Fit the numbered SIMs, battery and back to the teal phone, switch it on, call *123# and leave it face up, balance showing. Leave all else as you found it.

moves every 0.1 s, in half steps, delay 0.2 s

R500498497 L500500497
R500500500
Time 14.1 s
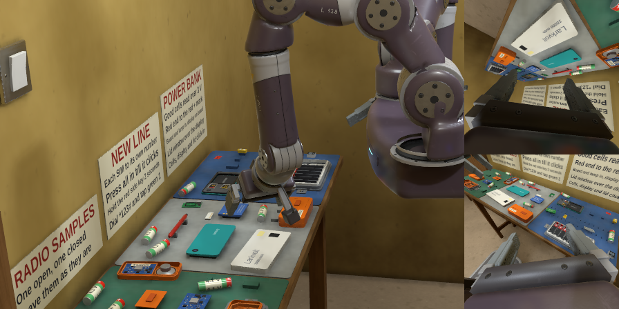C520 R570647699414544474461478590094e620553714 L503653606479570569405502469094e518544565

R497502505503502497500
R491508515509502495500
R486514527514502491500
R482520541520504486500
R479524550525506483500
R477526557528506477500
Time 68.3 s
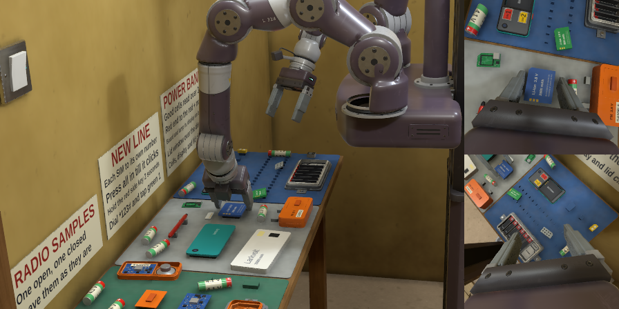C520 R525648742459584463433500574086e570540737 L493679670515582555597500474065e497563635

L501498499500500500488
hold
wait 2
L503496500
L503494500
L501486499
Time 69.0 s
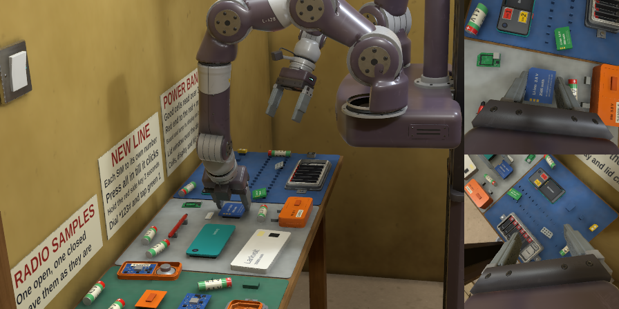C520 R525648742459584463433500574086e570540737 L493679670515582555597500474055e497564635

L501474499
L501470499
L503474500
L503484500
hold
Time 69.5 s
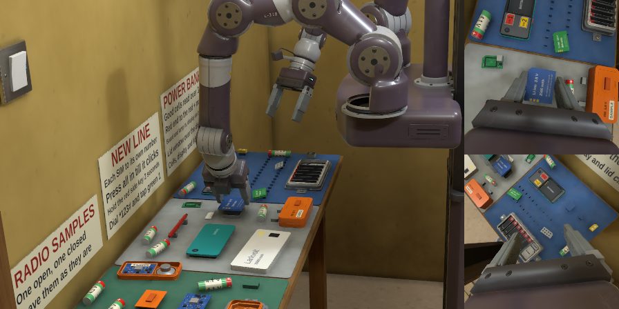C520 R525648742459584463433500574086e570540737 L493675670515582555597500474055e498559634

R501498499 L501498499
hold
hold
L502498513
L498498531
L495498557
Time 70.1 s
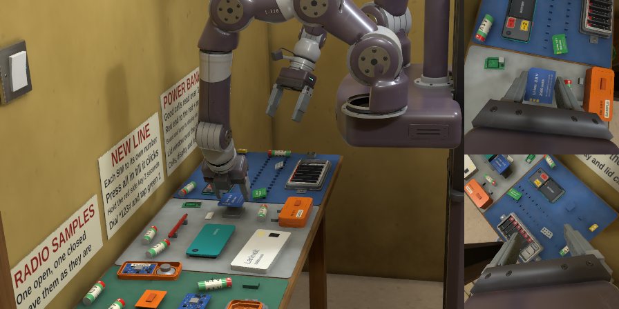C520 R525648742459584463433500574086e570540737 L493673670515582555597500474055e498558634

L492498578
L491498594
L491498599
L491496602
L489496603
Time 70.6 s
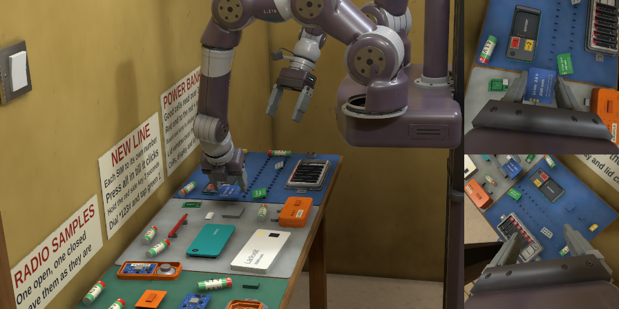C520 R525648742459584463433500574086e570540737 L491673686515582555596500474055e500559646

L489498603
L489498601
L490502588
L492506572
L495508545
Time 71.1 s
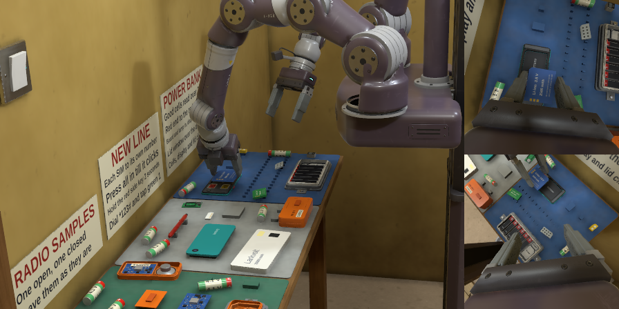C520 R525648742459584463433500574086e570540737 L488674713515583554596499474055e504564663

L498506523
L499502507
L500500500
hold
hold
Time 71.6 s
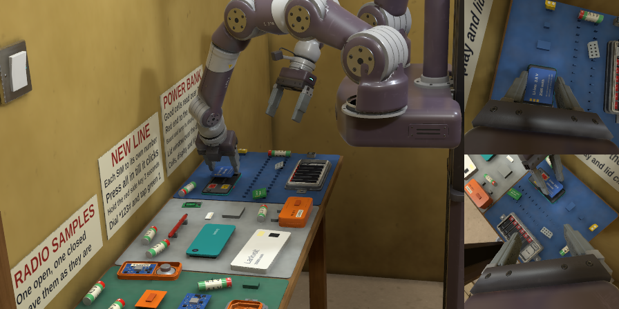C520 R525648742459584463433500574086e570540737 L487676724515582555596500474055e506569669

hold
hold
hold
L500498497
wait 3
L501500496
L501504493
L503510491
L503510494
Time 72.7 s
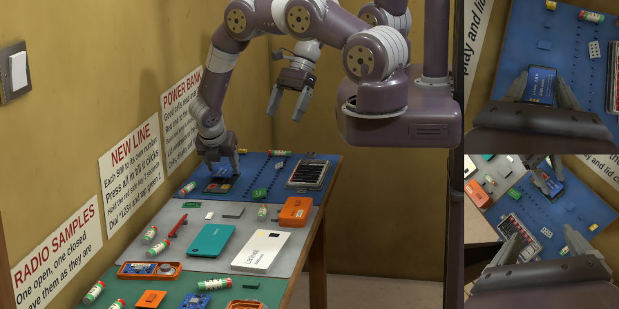C520 R525648742459584463433500574086e570540737 L487676724515582555597500474055e506569669

L501508496503498500500
L501504496
L503502497500500500500
hold
L501498499
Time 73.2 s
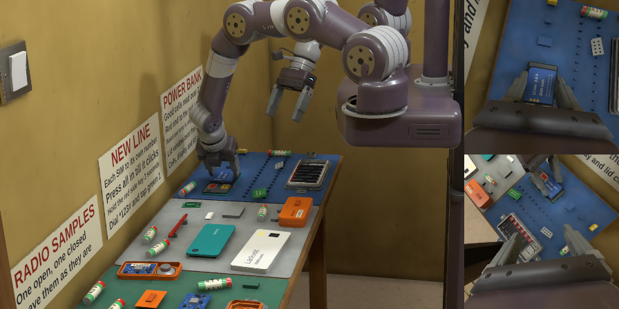C520 R525648742459584463433500574086e570540737 L487679723514582556597500475055e505571668

hold
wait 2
L501500499
L501502499
L501502499
L501500499500500500509
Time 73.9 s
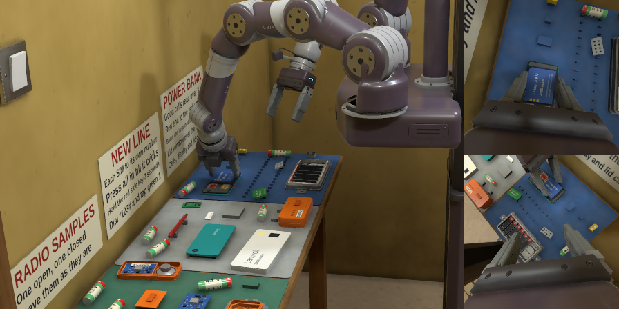C520 R525648742459584463433500574086e570540737 L487679723515582555597500474055e505571669

hold
hold
hold
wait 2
L501490499
L501484499
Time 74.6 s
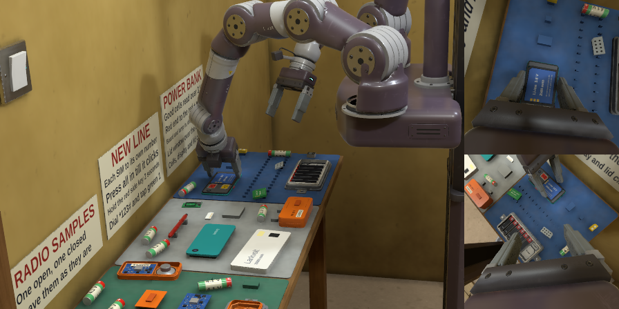C520 R525648742459584463433500574086e570540737 L487680723515582555597500474064e505572669

hold
L503496497500500500460
L501498496501500501460
L501498499501500501467
L501500499
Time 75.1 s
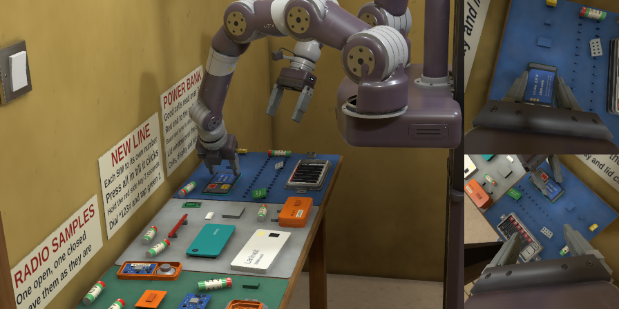C520 R525648742459584463433500574086e570540737 L487678723515582555597500474038e506570669

hold
L501504499
L501510499
L503514497
L503514497
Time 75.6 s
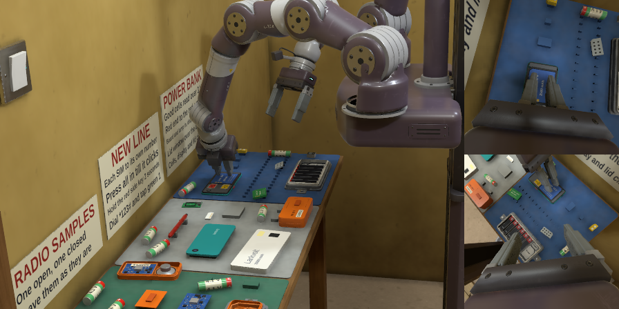C520 R525648742459584463433500574086e570540737 L487679723514582556597501474020e506571669

L501512499
L501516499
hold
hold
hold
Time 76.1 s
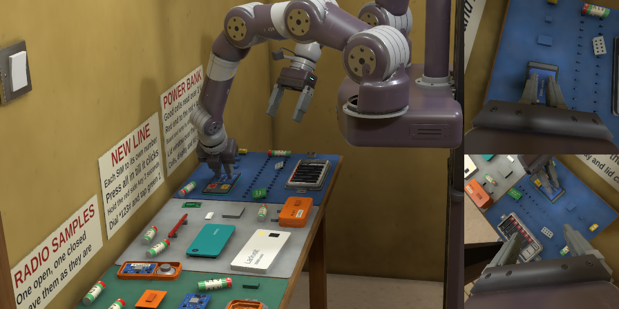C520 R525648742459584463433500574086e570540737 L487680723514581556597501474021e505573669

L503498497
L503482497
L501472496
L501470490500500500540
L502472469500500500540
L497474445500500500540
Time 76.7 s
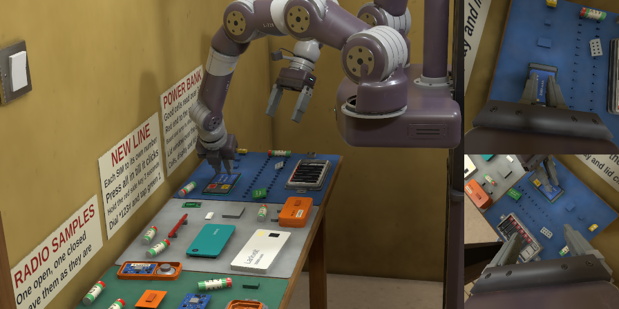C520 R524648742459584463433500574086e570540737 L487677723514582556597500474020e506570668

L494484417500500500529
L494494397
L495500387
L495500384
L493502383
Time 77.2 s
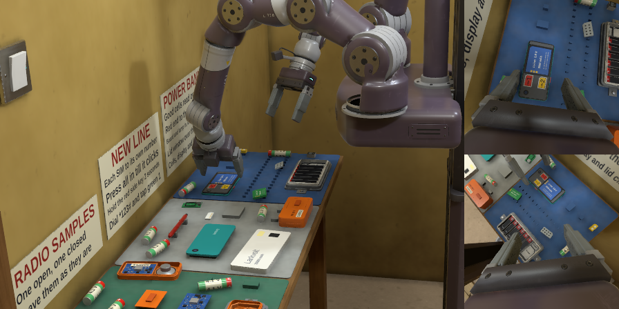C520 R525648742459584463433500574086e570540737 L486673704514582556597501475085e503562659

L493502383
L495502384
L496502383
L493500383497502500500
L493500383
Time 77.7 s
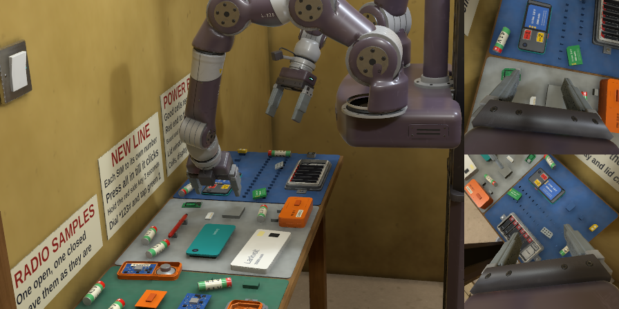C520 R525648742459584463433500574086e570540737 L484673675514581556597501475085e497560639

L495502384
L495502384
L494502388
L497502397
L498500421
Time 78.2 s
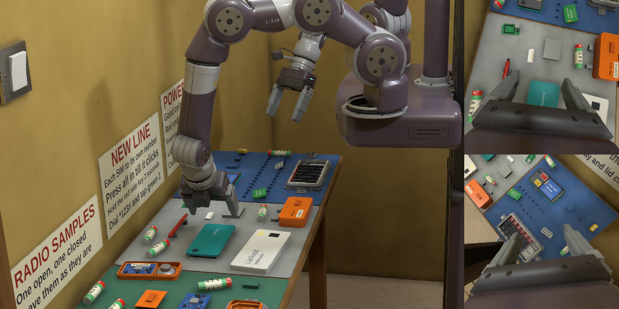C520 R525648742459584463433500574086e570540737 L482673645514581556597501474085e495560616

L499500446
L498500473
hold
hold
hold
